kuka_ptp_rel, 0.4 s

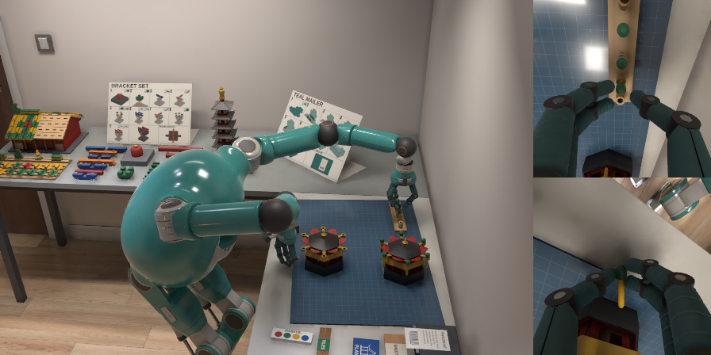R joints 134 31 -99 120 -85 64 152, 324 47 784, 0 1 -100, -79 61 0, 8, tips 0 -15 145, 12 11 146, -12 9 146. L joints 102 75 -66 63 92 -92 -148, 616 437 845, 1 1 -100, 94 34 1, 17, tips 0 18 146, 12 -17 146, -12 -17 146. Torso joints 355. Base. Camera 944 -1391 2008, -37 78 -50, 91 41 -3

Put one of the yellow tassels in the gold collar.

R: PTP_REL {A1 1.89, A2 12.06, A3 0.35, A4 5.56, A5 3.59, A6 1.67, A7 -16.67}
R: GRIP(5.2)
